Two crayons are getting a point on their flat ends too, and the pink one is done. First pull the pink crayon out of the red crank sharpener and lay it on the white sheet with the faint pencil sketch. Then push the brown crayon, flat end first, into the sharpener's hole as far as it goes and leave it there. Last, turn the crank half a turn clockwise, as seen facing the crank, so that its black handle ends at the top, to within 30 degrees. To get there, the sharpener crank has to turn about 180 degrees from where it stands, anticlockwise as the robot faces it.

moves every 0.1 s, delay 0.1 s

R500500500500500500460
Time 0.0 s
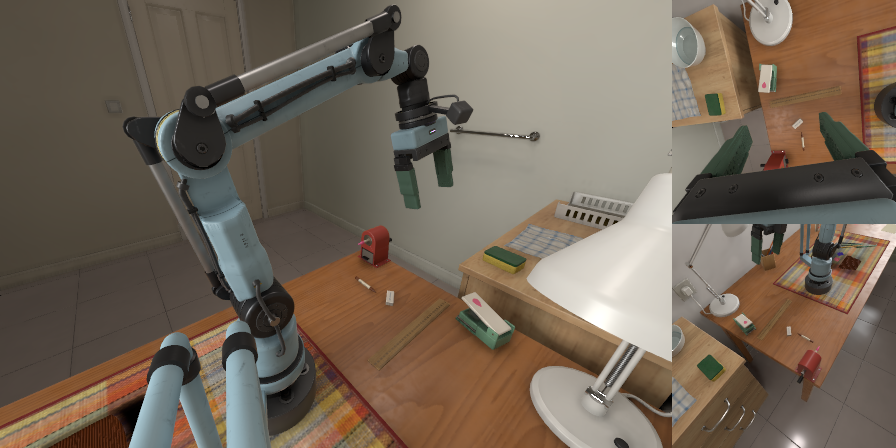C525 R545542373528596496424520438094

R499503504500498500460
R496506509499494500460
R493511516498490500500
R491515522498486501460
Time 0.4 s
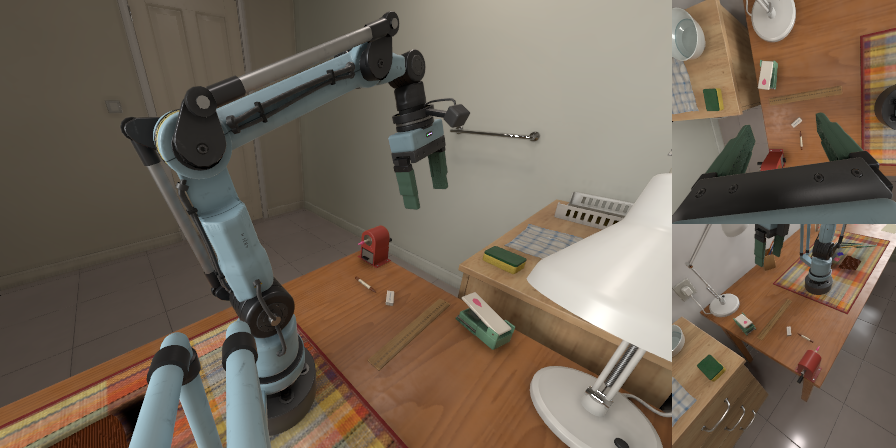C525 R543545378529596497431519430064

R490518526498484501460
R490519528498483501467
R489519528498482500500
R489518528498482500500
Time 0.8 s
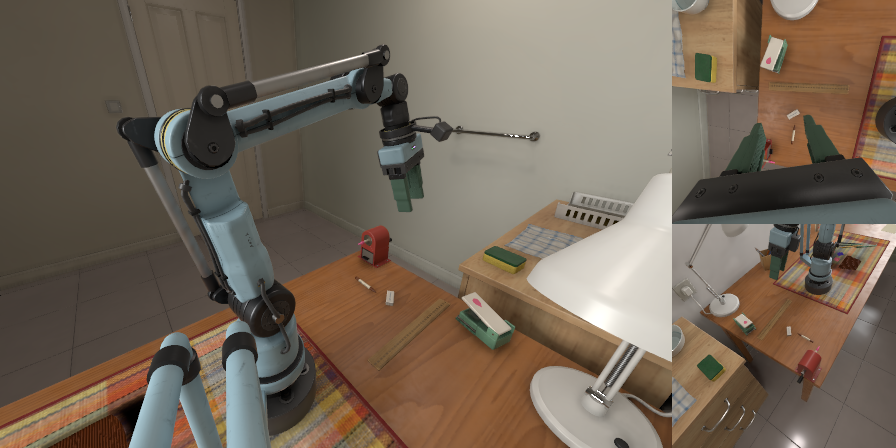C525 R538553390528596501451516414034

R489519528498482500500
R489519528498483500500
R489519528499483500500
R489519528499482500500
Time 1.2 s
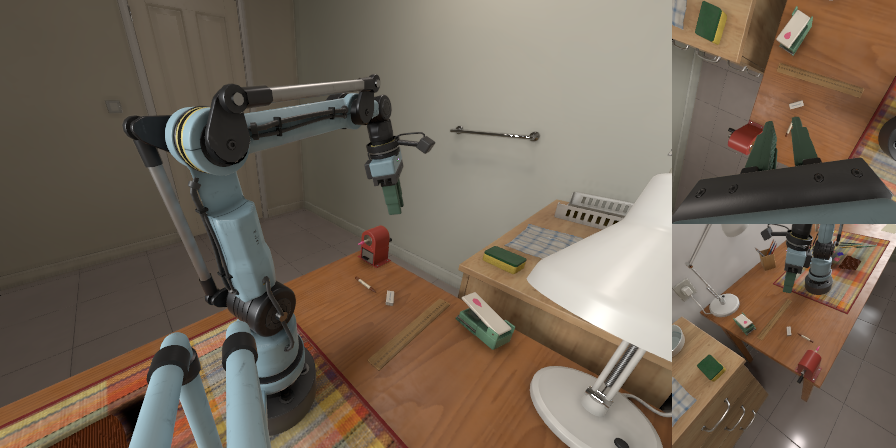C525 R534561400528596505472513405024

R488519528498482499500
R488519528498482499500
R489518528498483499500
R489518528498483499500
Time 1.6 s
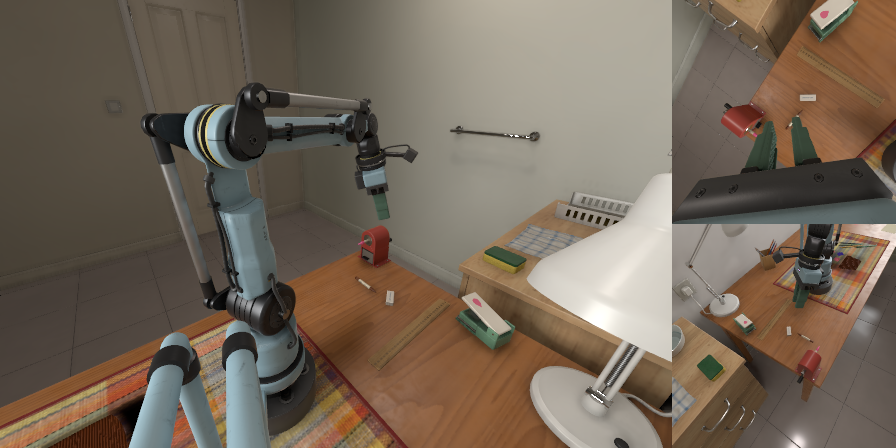C525 R529570414527596510502510400024

R489519528498483498500
R490520527498483498500
R490521526498482498500
R490522525499482498500
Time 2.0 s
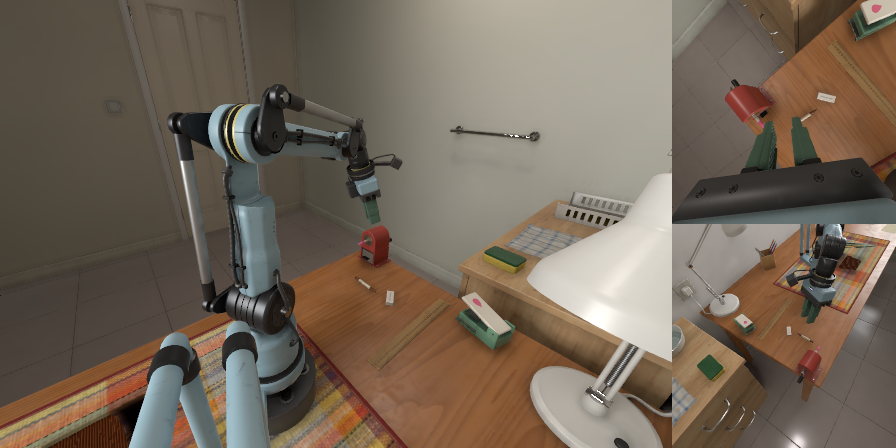C525 R524579426527595514528506404024

R491525523499483498500
R492527522498483498500
R492527519498483498500
R493527516498484498500
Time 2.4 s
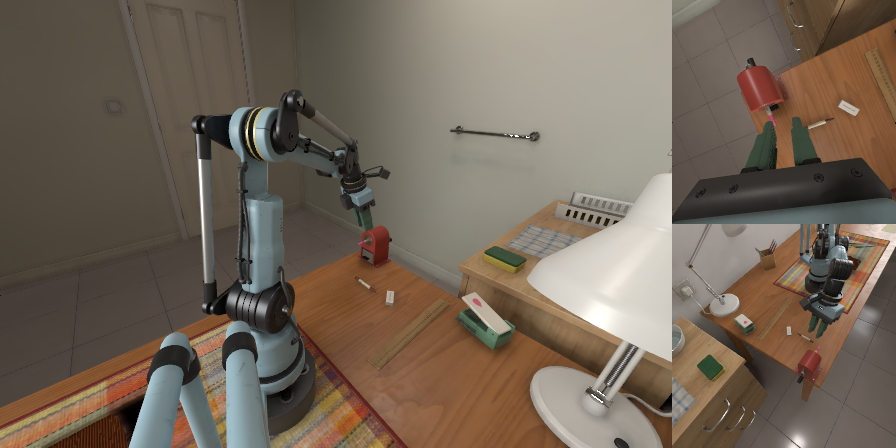C525 R521590434526595518551502414024

R495522511499487498500
R497516507500491498500
R499509504500495499500
R500504502
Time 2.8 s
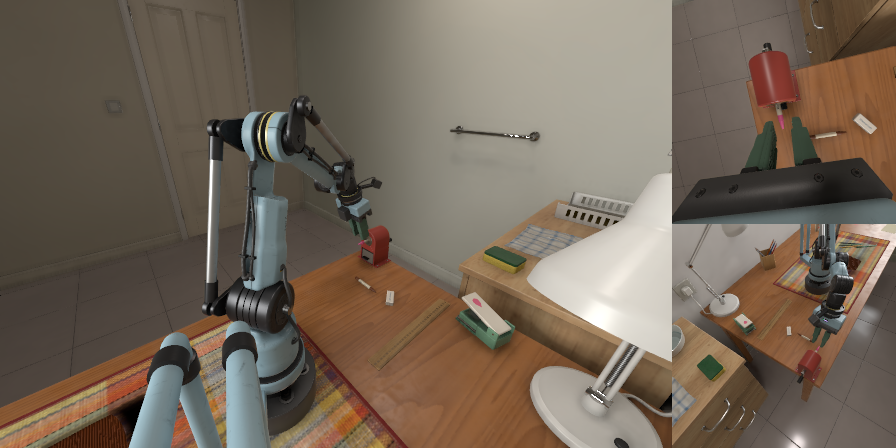C525 R520596437526594520561500421024

hold
hold
R500500500
R502504502
R504509504500499500500
